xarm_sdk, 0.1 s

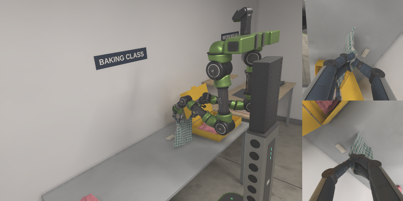R 486 -21 278, 33 22 -92, -86 47 -20, 0, tips 0 -3 145, 12 2 147, -12 5 147. L 477 188 317, 21 -19 -96, 94 31 15, 0, tips 0 5 145, 12 -3 147, -12 -3 147. Base. Camera -569 1332 1040, 73 -61 -32, -66 -74 -10
right.set_servo_cartesian([486.0, -21.2, 278.4, -167.7, 20.1, -114.4])
right.set_gripper_position(0)
right.move_thumb(0.0, -3.1, 145.5)
right.move_index(11.5, 2.1, 146.6)
right.move_middle(-11.5, 5.2, 147.2)
left.set_servo_cartesian([477.5, 188.3, 316.9, 171.3, 14.2, 105.9])
left.set_gripper_position(0)
left.move_thumb(0.0, 4.6, 144.8)
left.move_index(11.5, -2.9, 146.7)
left.move_middle(-11.5, -3.2, 147.3)
base.move(0.0, 0.0, 0.0)

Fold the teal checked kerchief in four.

right.set_servo_cartesian([493.6, -29.2, 298.9, -168.4, 13.7, -106.4])
right.move_thumb(0.0, 20.8, 130.6)
right.move_index(11.5, -17.3, 135.9)
right.move_middle(-11.5, -13.6, 137.4)
left.set_servo_cartesian([473.3, 193.1, 305.2, 172.4, 14.1, 107.0])
left.set_gripper_position(4)
left.move_thumb(0.0, -18.4, 131.0)
left.move_index(11.5, 16.6, 136.2)
left.move_middle(-11.5, 17.0, 136.1)
base.move(0.1, -0.2, 0.0)
